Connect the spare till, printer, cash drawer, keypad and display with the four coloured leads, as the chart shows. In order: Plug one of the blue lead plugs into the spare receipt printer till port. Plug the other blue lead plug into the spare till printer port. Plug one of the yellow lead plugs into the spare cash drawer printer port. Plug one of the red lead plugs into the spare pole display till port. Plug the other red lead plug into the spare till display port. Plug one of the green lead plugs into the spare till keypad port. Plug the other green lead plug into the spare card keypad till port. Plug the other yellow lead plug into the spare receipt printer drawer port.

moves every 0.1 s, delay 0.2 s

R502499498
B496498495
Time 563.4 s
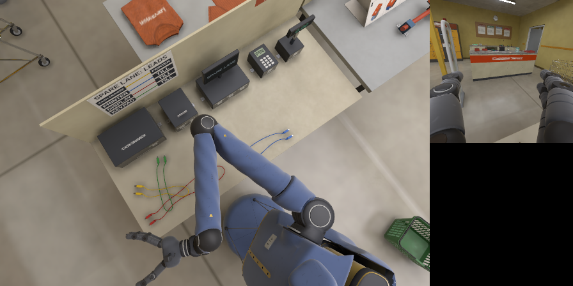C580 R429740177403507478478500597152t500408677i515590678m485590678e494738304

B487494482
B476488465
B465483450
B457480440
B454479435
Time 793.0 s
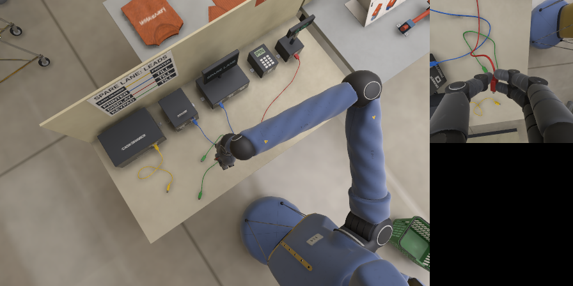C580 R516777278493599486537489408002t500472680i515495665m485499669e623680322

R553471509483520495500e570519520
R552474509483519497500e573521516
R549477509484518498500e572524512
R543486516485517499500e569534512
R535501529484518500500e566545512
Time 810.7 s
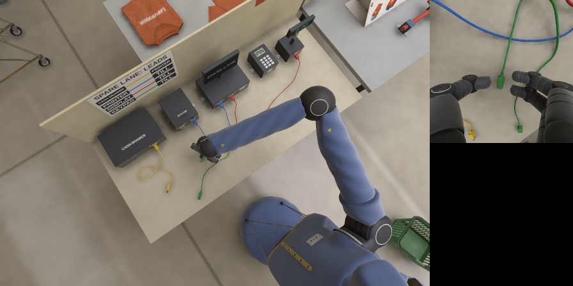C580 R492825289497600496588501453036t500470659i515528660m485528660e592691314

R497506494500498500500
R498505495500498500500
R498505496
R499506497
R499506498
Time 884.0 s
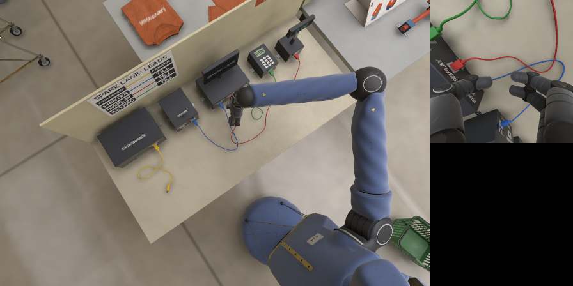C580 R527812341494600501508502400032t500472659i515526660m485526660e638695333

R459499454500477501500
R459499455499477501500e459498485
R458498454499477501500e457497482
R458498454499478501500e456498480
R457498454499478502500e456499478
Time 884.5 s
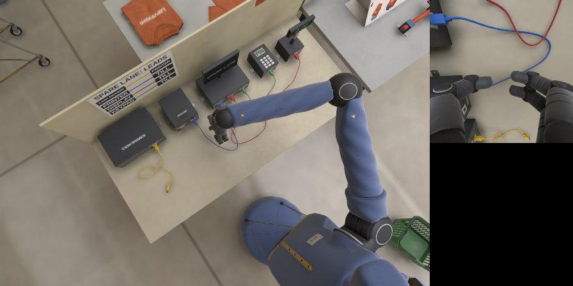C580 R502812314493600497553501415032t500472659i515526660m485526660e609692323

R458499454500479501500e456500476
R459499454500480501500e455501473
R458499454499480501500e456501471
R458498455499480501500e457502469
R458499454500481501500e456504466
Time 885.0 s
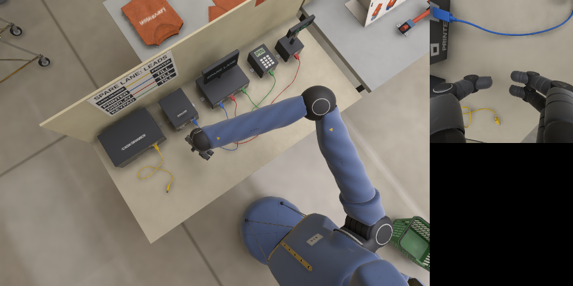C580 R481812292494600494580501440032t500472659i515526660m485526660e589690312

R458499454500483501500e456505463
R458499454499484501500e458505461
R458501454499485501500
R459505455500486501500
R466515462500489501500
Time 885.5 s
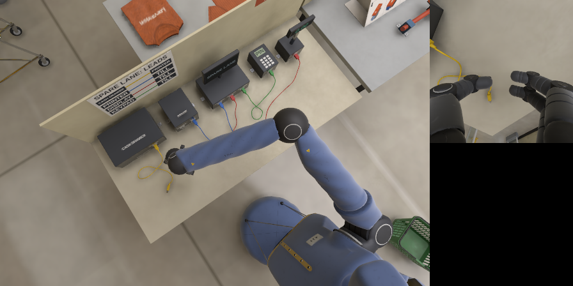C580 R455812265497599490596501474032t500472659i515526660m485526660e561691288

R475523472500491501500
R487524486500494501500
R496519495
R501509499
R502502499500500501500
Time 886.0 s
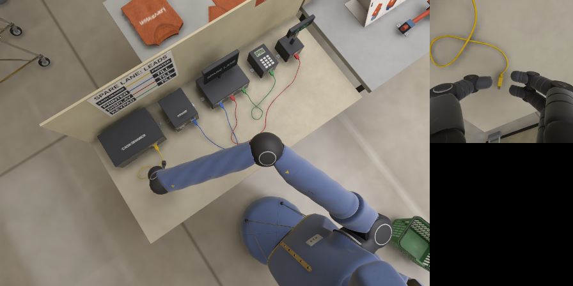C580 R441822251499599490600501491032t500472659i515526660m485526660e548700275

hold
hold
hold
hold
hold
R501499500
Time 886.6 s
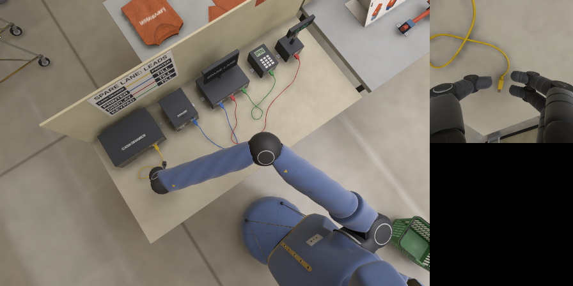C580 R441824251498599490600501491032t500472659i515526660m485526660e548700276

hold
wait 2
R501504492500500501500
R502508485
R502510484500501502500
R501509487
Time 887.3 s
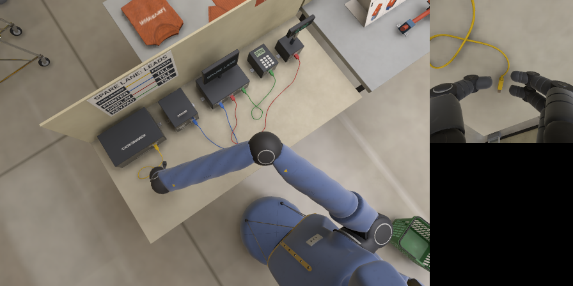C580 R441824250497599490600502491032t500472659i515526660m485526660e548700277

R501509491499501501500
R501509493499500501500
R501510496
R500509498
R500506499
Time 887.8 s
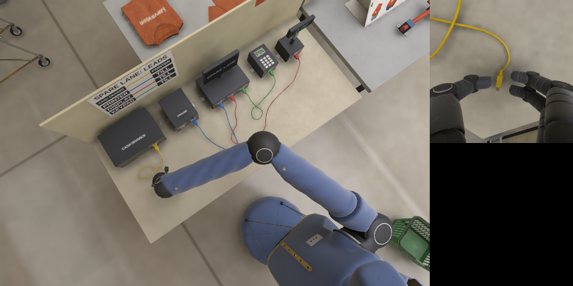C580 R442830244495599489599504490032t500472659i515526660m485526660e548704278

R500503499
R501501499
R503499499
R510497497
R517494496
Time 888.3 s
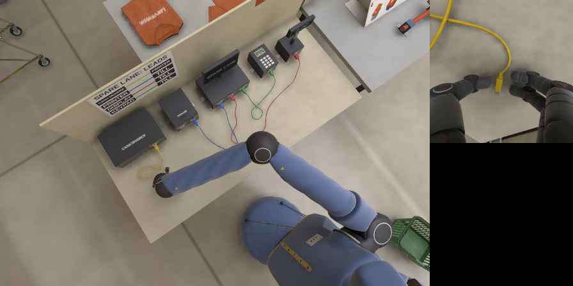C580 R441834244494599489599504490032t500472659i515526660m485526660e547707278

R518491497
R513490499e507491505
R503490504500499499500
R494489509501497498500
R490491512501497497500
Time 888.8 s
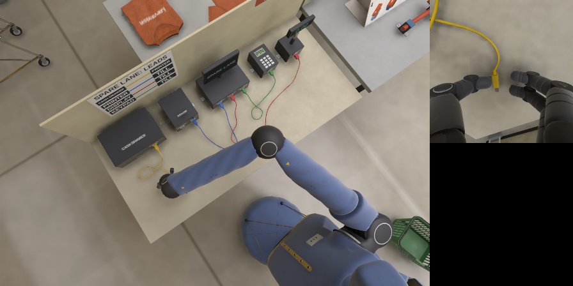C580 R448831243494599489599505490032t500472659i515526660m485526660e552702283

R490493512501497498500
R494497507
R499498502
R501499499500500500500
hold
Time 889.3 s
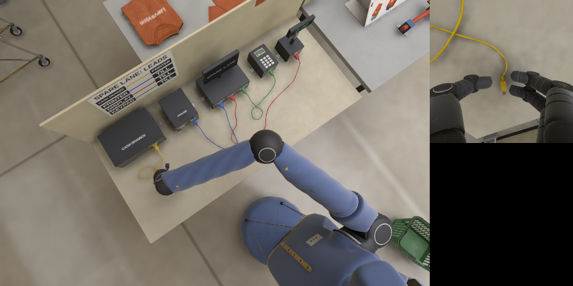C580 R445827248498599490600502494032t500472659i515526660m485526660e549700278

hold
hold
R508499497501497498500
R516498495502495497500
R522499493503493496500
R526501492503491495500
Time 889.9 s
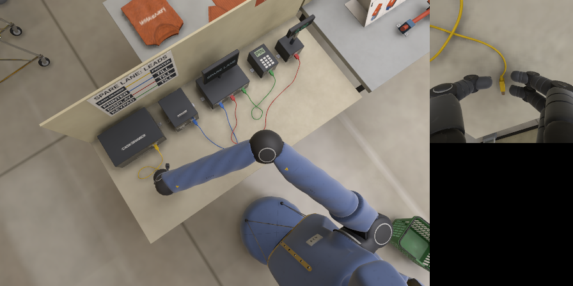C580 R446828248499600490600501496032t500472659i515526660m485526660e549700278

R525502493503492495500
R521502494502493496500
R517503494
R513502496501498499500
R507501498
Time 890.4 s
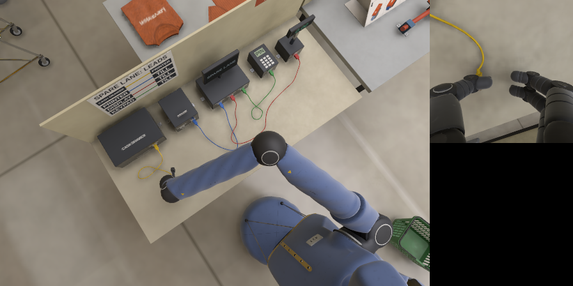C580 R458828245507600495599494510032t500472659i515526660m485526660e550694276

R502501498
R500501499
hold
hold
hold
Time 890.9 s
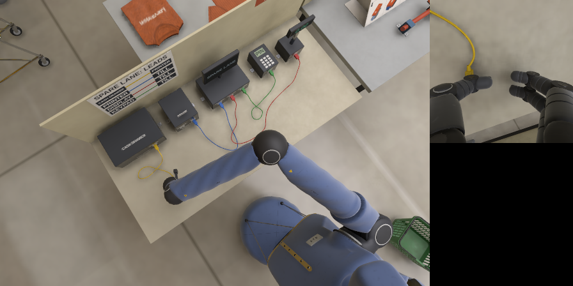C580 R462830244508600496599493512032t500472659i515526660m485526660e551694277

hold
R500500499
hold
R501501499
hold
R500501499
hold
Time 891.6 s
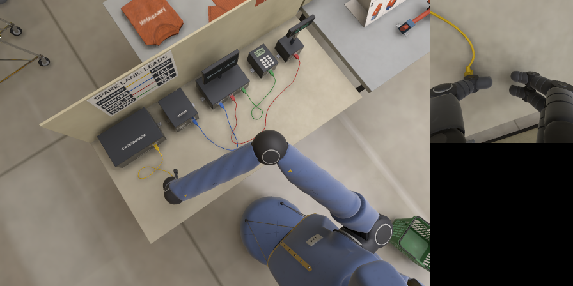C580 R462831244508600496599493512032t500472659i515526660m485526660e551694277

R501501498
R501501498
hold
R500501499
hold
R500499499
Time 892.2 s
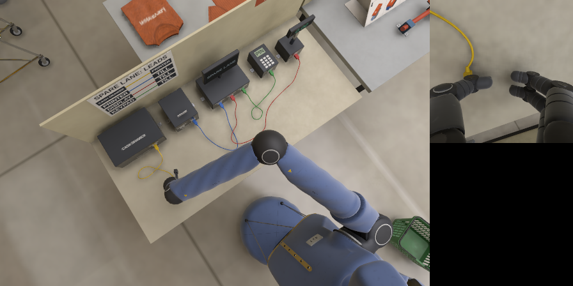C580 R462831244508600496599493512031t500472659i515526660m485526660e551695277

R500500499
hold
R501500499
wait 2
R502501500
R504502500
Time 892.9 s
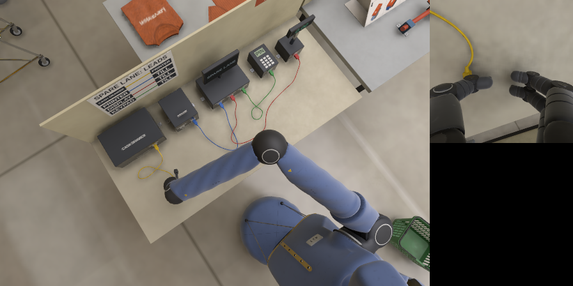C580 R462832244508600496599493512031t500472659i515526660m485526660e551695277

R505501500t500500499
R505500499
R505500499
R505501499t500500501
R504501500t500500501
